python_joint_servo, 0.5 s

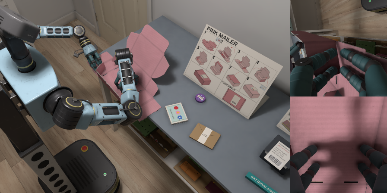R joints 50 15 -62 89 51 -102 63, 455 -32 817, 0 0 -100, 100 -5 0, 72, tips 19 -44 131, 19 44 131, -19 44 131, -19 -44 131. L joints 28 62 -48 100 116 -65 -84, 407 169 830, -9 -79 -61, 6 61 -79, 4, tips 19 10 131, 19 -10 131, -19 -10 131, -19 10 131. Torso joints 666. Base. Camera -56 -857 1981, 36 48 -80, 76 -65 -4
right.servo_j([0.874, 0.264, -1.078, 1.561, 0.882, -1.782, 1.101])
right.gripper.move(0.072)
right.move_thumb(0.019, -0.044, 0.131)
right.move_index(0.019, 0.044, 0.131)
right.move_middle(-0.019, 0.044, 0.131)
right.move_ring(-0.019, -0.044, 0.131)
left.servo_j([0.497, 1.084, -0.839, 1.740, 2.025, -1.128, -1.458])
left.gripper.move(0.004)
left.move_thumb(0.019, 0.010, 0.131)
left.move_index(0.019, -0.010, 0.131)
left.move_middle(-0.019, -0.010, 0.131)
left.move_ring(-0.019, 0.010, 0.131)
torso.move(0.666)
base.move(0.000, 0.000, 0.000)

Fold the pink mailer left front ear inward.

right.servo_j([0.864, 0.266, -1.086, 1.557, 0.872, -1.766, 1.100])
right.gripper.move(0.074)
right.move_thumb(0.019, -0.043, 0.132)
right.move_index(0.019, 0.047, 0.132)
right.move_middle(-0.019, 0.044, 0.132)
left.servo_j([0.541, 0.938, -0.910, 1.809, 1.843, -1.037, -1.255])
left.move_thumb(0.019, 0.009, 0.130)
